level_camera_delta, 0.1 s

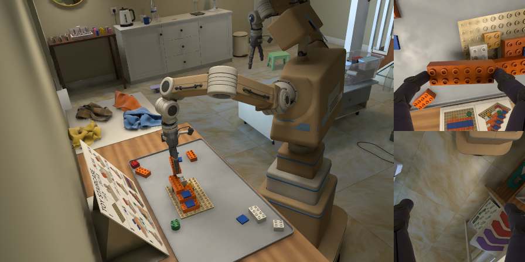R 279 542 1652, 0 100 0, -57 0 -82, 126, tips 0 -74 146, 0 74 147. L -146 703 1000, -1 100 1, 25 1 -97, 89, tips 0 56 146, 0 -49 147. Base. Camera 814, -4 50 87, 100 8 0

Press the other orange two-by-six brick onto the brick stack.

R500500500500500500500i500500500 L524501459499490499485t500469498i500543491 B500500500
